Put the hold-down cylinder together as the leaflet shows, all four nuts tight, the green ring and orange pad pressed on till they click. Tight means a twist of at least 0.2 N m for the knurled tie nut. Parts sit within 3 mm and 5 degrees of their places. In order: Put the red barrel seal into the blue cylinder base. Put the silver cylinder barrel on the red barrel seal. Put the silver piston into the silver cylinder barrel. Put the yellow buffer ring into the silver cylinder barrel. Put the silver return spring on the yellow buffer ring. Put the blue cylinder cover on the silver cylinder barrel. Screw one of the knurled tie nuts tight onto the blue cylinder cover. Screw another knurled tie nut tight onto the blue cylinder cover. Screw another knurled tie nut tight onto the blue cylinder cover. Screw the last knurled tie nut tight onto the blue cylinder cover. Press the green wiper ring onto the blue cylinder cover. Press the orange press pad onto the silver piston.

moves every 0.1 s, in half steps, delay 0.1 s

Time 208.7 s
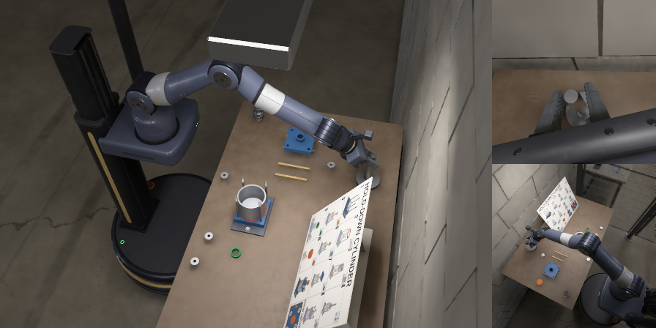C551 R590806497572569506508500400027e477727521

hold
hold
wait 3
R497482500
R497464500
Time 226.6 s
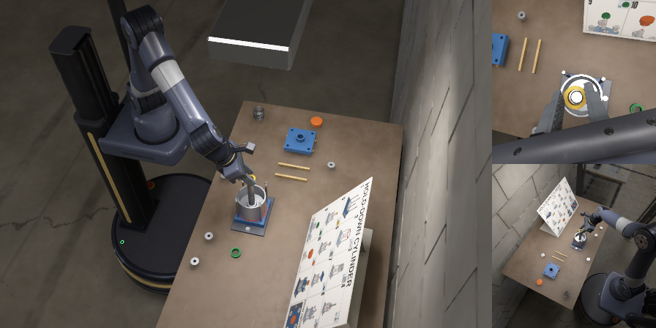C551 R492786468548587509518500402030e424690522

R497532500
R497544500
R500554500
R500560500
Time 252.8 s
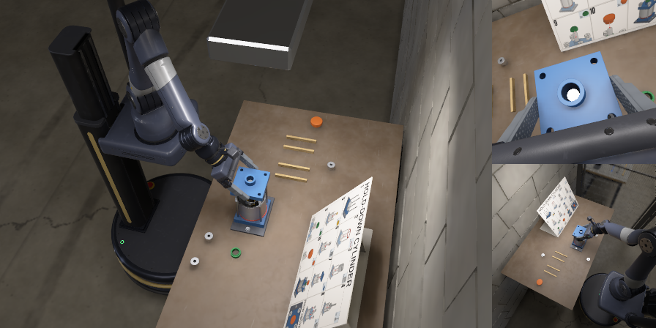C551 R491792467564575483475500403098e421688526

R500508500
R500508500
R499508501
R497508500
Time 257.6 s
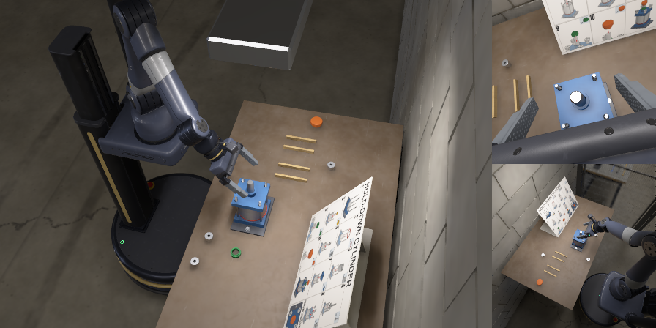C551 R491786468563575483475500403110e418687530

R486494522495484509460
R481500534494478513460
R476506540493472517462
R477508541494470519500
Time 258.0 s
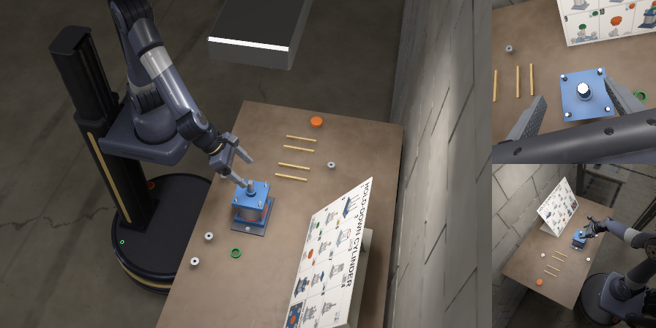C551 R488784472560579488487495401078e416686534

R478512540494470519500
R480512535494468519500
R478512534494468519500
R481512531493468517500
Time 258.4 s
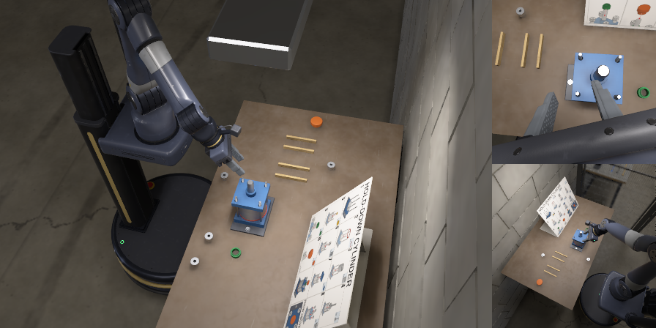C551 R483787481550587496511489401049e414685537

R481514531493470517500
R480514528494470519500
R480514528494468519500
R480514528494468519500
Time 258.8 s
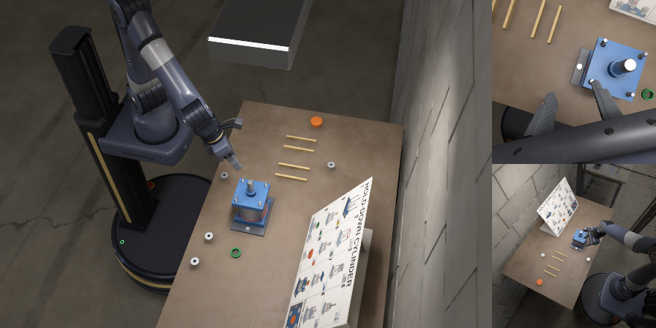C551 R479790487538593501535487407050e414685538

R482514527493468517500
R482514527494468516500
R482516527495468517500
R482516527495470517500
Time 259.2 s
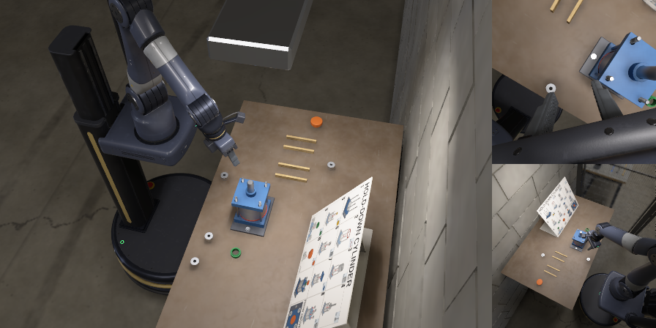C551 R475793493525597504558488420050e415685539

R482518527494468516500
R480518525494468516500
R480520525494468516500
R480522525494468516500
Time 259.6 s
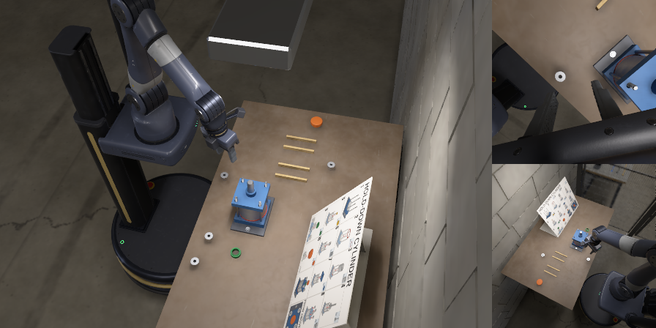C551 R471797499511599504577494436050e416685540

R482528524494470513500
R488538516496478510500
R493548507498488506500
R496564502499494504500
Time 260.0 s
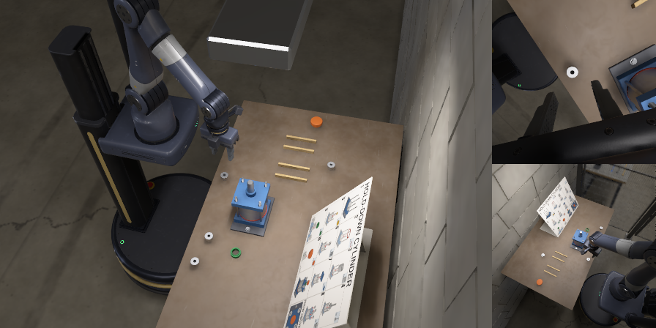C551 R467803504501600501589500454049e419685539

R497572500
R500564500
R497546500
R497524500
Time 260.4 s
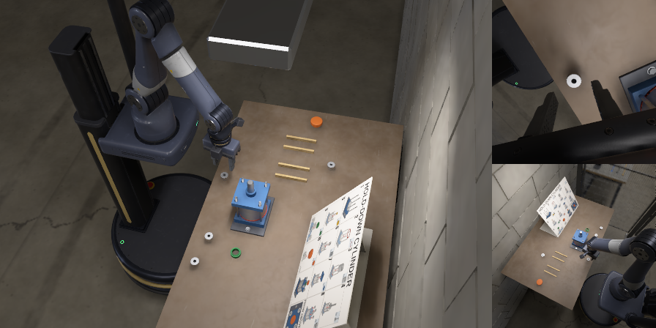C551 R467817504498600500590501457049e430689531

R500506500
hold
hold
R497510497500500497500
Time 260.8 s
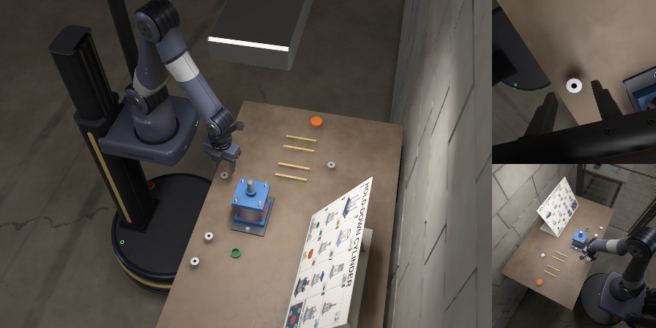C551 R467821504499600500590501457049e432690530

R496520496
R497528497
R499532499499500499500
R499530499
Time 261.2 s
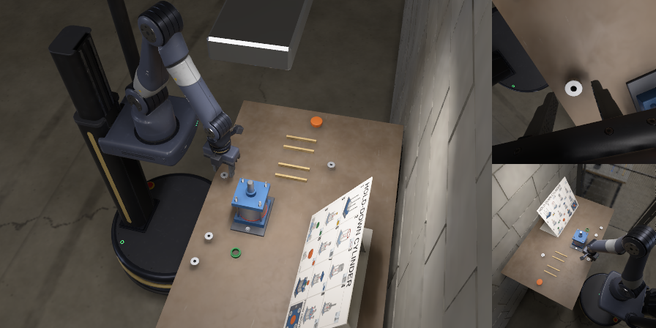C551 R466825503500600500590500457049e435692527

R499524499
R500518500
R500512500
R499506501
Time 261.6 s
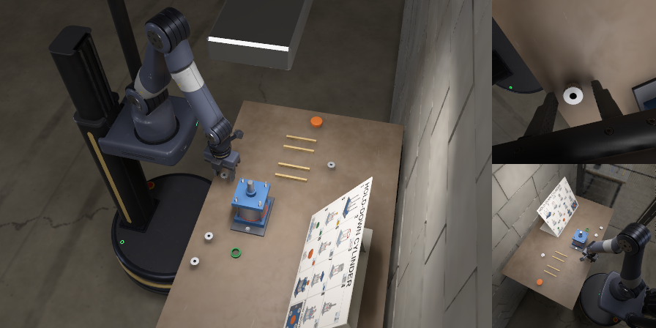C551 R467830503500600499590499457049e439694524

hold
R499500499
R499500499500500500462
hold
hold
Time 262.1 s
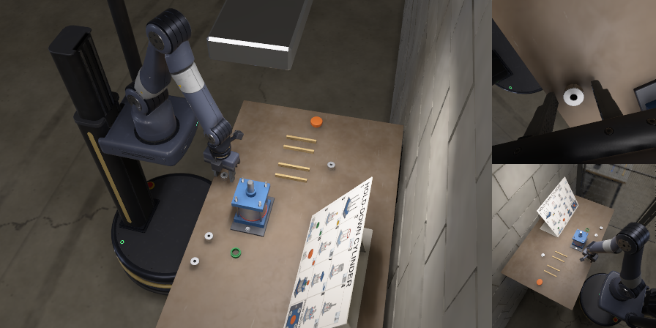C551 R466831503500600499590499457049e440695523

hold
hold
hold
hold
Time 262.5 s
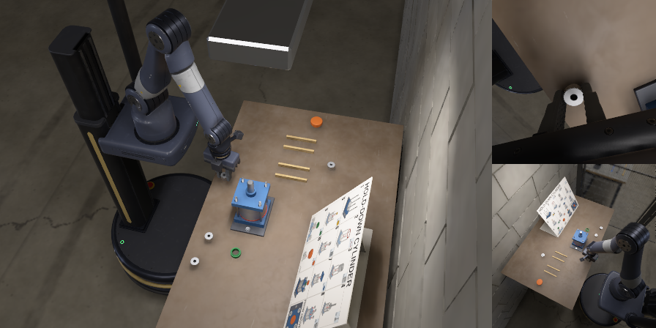C551 R466831503500600499590499457025e440695523

hold
R500484500
R500468500
R500456500500490500500
R501452499500480500500
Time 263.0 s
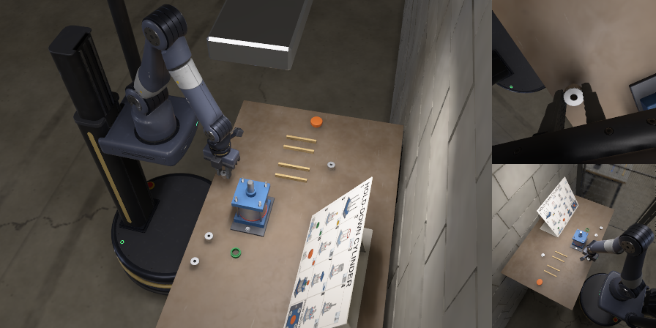C551 R466827503500600499590499457025e437693525

R501452496500472500500
R502456494500466500500
R505460491500464500500
R506464490500464500500
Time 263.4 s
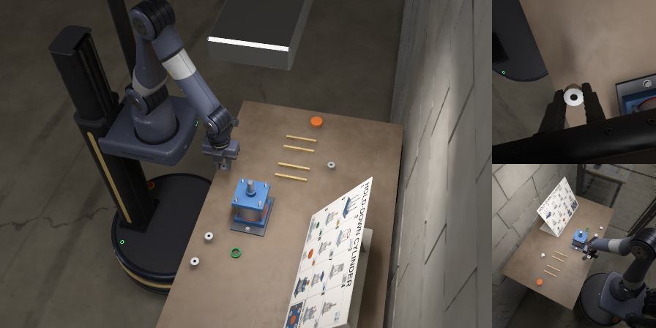C551 R467817502501600499598499479025e430689531

R506466490501462501500
R508468488500464500500
R509470487500464500500
R509472487500464500500
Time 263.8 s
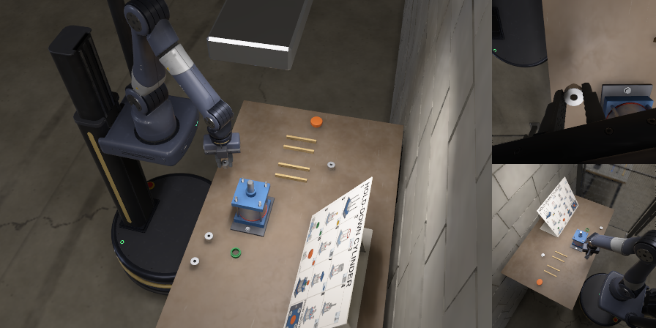C551 R469810500501600500600499503025e426687534

R509474487500464500500
R509474484500462500500
R509474484500462500500
R510476485500464500500
